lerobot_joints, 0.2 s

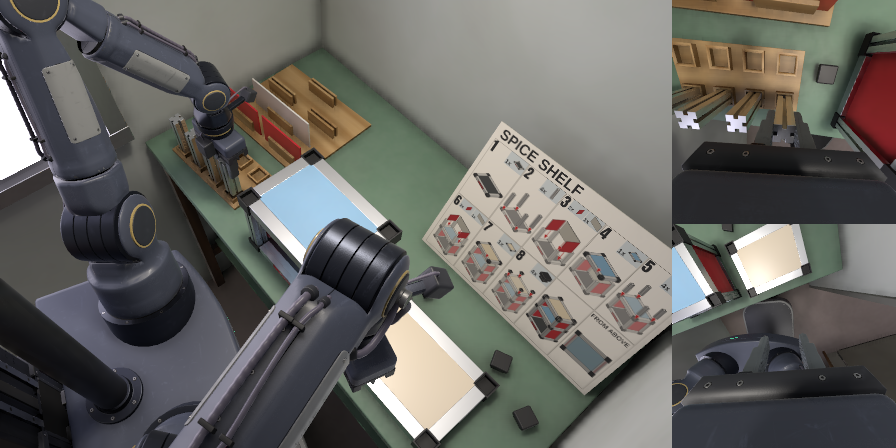R joints -55 -6 -23 103 -19 93 33, 303 -170 1144, 0 0 -100, 1 -100 0, 42. L joints 59 8 27 128 -34 39 14, 281 376 882, 0 0 -100, 35 -94 0, 25. Torso joints 495. Base. Camera 211 -342 1746, 22 49 -85, 92 -40 0
{"right_j1.pos": -54.8, "right_j2.pos": -5.5, "right_j3.pos": -23.0, "right_j4.pos": 103.3, "right_j5.pos": -18.8, "right_j6.pos": 92.7, "right_j7.pos": 32.8, "right_grip.pos": 38, "left_j1.pos": 58.7, "left_j2.pos": 7.7, "left_j3.pos": 27.5, "left_j4.pos": 128.1, "left_j5.pos": -33.8, "left_j6.pos": 39.0, "left_j7.pos": 14.0, "left_grip.pos": 22, "t1.pos": 495.3, "forward.pos": 0.0, "left.pos": 0.0, "turn_left.pos": 0.0}

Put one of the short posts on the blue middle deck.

{"right_j1.pos": -54.8, "right_j2.pos": -5.5, "right_j3.pos": -23.0, "right_j4.pos": 103.3, "right_j5.pos": -18.8, "right_j6.pos": 92.6, "right_j7.pos": 32.7, "right_grip.pos": 38, "left_j1.pos": 56.9, "left_j2.pos": 2.0, "left_j3.pos": 29.8, "left_j4.pos": 126.2, "left_j5.pos": -26.7, "left_j6.pos": 45.7, "left_j7.pos": 10.4, "left_grip.pos": 0, "t1.pos": 495.4, "forward.pos": 0.1, "left.pos": 0.3, "turn_left.pos": 0.0}
